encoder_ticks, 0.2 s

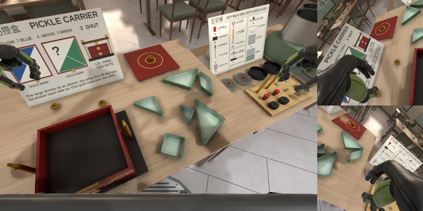R joints 84 95 -60 121 100 -74 5, 369 -373 219, -1 0 -100, 93 38 -1, 29, tips 15 25 124, 24 69 126, 6 68 125, -10 40 66, -21 39 60. L joints 123 94 -96 121 98 -77 8, 370 366 223, 0 -1 -100, -93 37 0, 28, tips 15 -26 124, 24 -68 125, 6 -68 125, -10 -40 66, -21 -39 60. Torso joints 361. Base. Head 0 55. Camera 92 0 499, 57 0 -82, 0 -100 0
2999,3133,1368,3421,3186,1210,2110,29,15,25,124,24,69,126,6,68,125,-10,40,66,-21,39,60,3448,3118,952,3429,3164,1172,2137,28,15,-26,124,24,-68,125,6,-68,125,-10,-40,66,-21,-39,60,361,0,0,2048,2048,2674

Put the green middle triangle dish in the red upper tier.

2999,3133,1369,3421,3186,1210,2110,29,15,25,124,24,69,125,6,68,125,-10,40,65,-21,40,60,3425,3122,933,3431,3180,1210,2075,20,15,-30,124,24,-64,125,6,-63,125,-10,-40,65,-21,-40,60,361,0,0,2048,2048,2674
